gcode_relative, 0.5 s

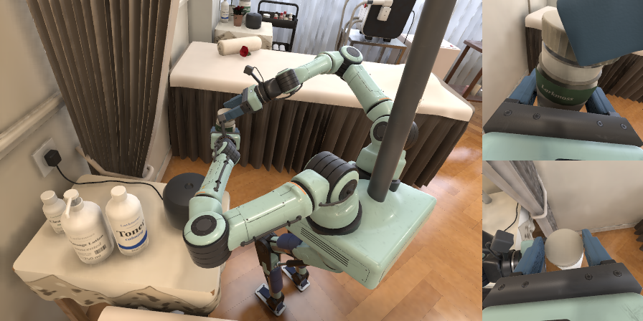R 362 148 172, 56 59 -58, 73 -69 0, 65. L 376 141 75, 76 -59 -28, -62 -79 0, 73. Camera -259 677 648, 54 -54 -65, -65 -75 9

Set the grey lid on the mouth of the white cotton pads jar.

T1 G91 G1 X0.6 Y1.1 Z0.0 A0.0 B0.0 C0.0 S55.2
T2 G91 G1 X0.0 Y0.1 Z0.0 A0.0 B0.0 C0.0 S63.5
